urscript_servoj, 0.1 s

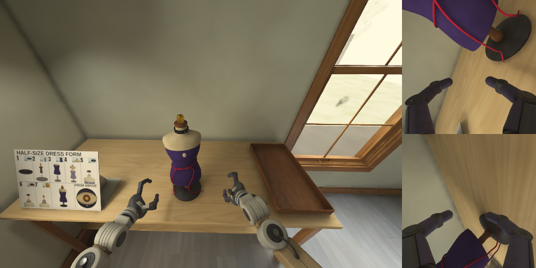R joints 8 10 -35 96 13 -44 -141, 504 -130 119, 80 20 -56, -60 29 -75, 60, tips 0 -38 138, 0 38 139. L joints -11 -1 3 101 -16 -19 27, 473 223 125, 91 -22 -35, -41 -38 -83, 60, tips 0 38 138, 0 -38 139. Torso joints 578. Base. Camera 103 0 705, 81 0 -58, 0 -100 0
servoj([0.1419, 0.1820, -0.6160, 1.6711, 0.2214, -0.7604, -2.4641]) # right
rq_move(134) # right
set_thumb([0.000, -0.038, 0.138]) # right
set_index([0.000, 0.038, 0.139]) # right
servoj([-0.1945, -0.0092, 0.0535, 1.7564, -0.2849, -0.3386, 0.4737]) # left
rq_move(133) # left
set_thumb([0.000, 0.038, 0.138]) # left
set_index([0.000, -0.038, 0.139]) # left
set_torso([0.578])
set_base([0.000, 0.000, 0.0000])

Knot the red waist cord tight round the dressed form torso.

servoj([0.1375, 0.1877, -0.6130, 1.6799, 0.2177, -0.7627, -2.4614]) # right
rq_move(132) # right
set_thumb([0.000, -0.039, 0.138]) # right
set_index([0.000, 0.039, 0.139]) # right
servoj([-0.1982, -0.0042, 0.0573, 1.7621, -0.2899, -0.3390, 0.4802]) # left
set_thumb([0.000, 0.039, 0.137]) # left
set_base([0.000, 0.000, 0.0003])
